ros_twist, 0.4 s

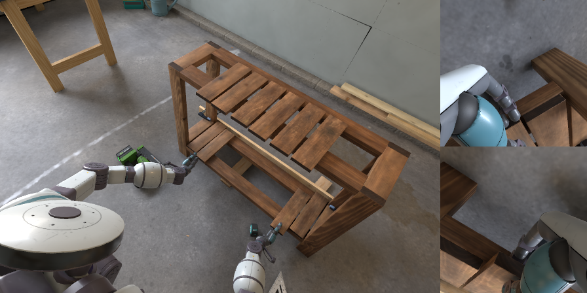R 989 -332 150, 98 0 20, 20 2 -98, 14, tips 22 39 153, 29 73 154, 6 74 154. L 974 357 181, 98 21 3, 0 -12 99, 31, tips 21 -32 153, 30 -83 155, 5 -84 155. Base. Camera 337 -342 1585, 47 36 -80, 67 -74 6

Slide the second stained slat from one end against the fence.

right_twist: {linear: {x: 0.000, y: 0.000, z: 0.000}, angular: {x: 0.00, y: 0.00, z: 0.00}}
right_gripper: {position: 0.000}
right_thumb: {thumb_x: 0.000, thumb_y: 0.000, thumb_z: 0.000}
right_index: {index_x: 0.000, index_y: 0.000, index_z: 0.000}
right_middle: {middle_x: 0.000, middle_y: 0.000, middle_z: 0.000}
left_twist: {linear: {x: -0.008, y: 0.002, z: 0.002}, angular: {x: 0.02, y: 0.00, z: 0.00}}
left_gripper: {position: 0.031}
left_thumb: {thumb_x: 0.000, thumb_y: 0.000, thumb_z: 0.000}
left_index: {index_x: 0.000, index_y: 0.000, index_z: 0.000}
left_middle: {middle_x: 0.000, middle_y: 0.000, middle_z: 0.000}
cmd_vel: {linear: {x: 0.000, y: 0.000}, angular: {z: 0.000}}
